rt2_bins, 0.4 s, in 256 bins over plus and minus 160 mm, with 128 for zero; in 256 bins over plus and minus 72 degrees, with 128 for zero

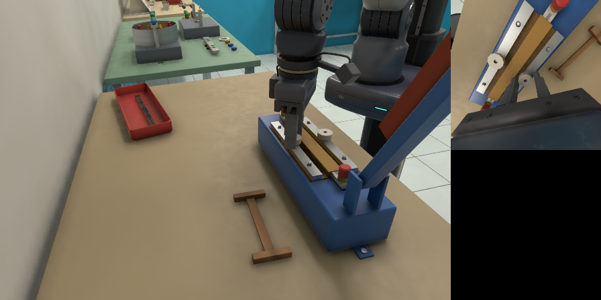R 564 90 100, 0 0 -100, 92 40 0, 34. Base. Camera 983 391 399, -54 -65 -54, -74 67 -5

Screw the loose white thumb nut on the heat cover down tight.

0 128 128 128 128 128 128 255 128 128 128
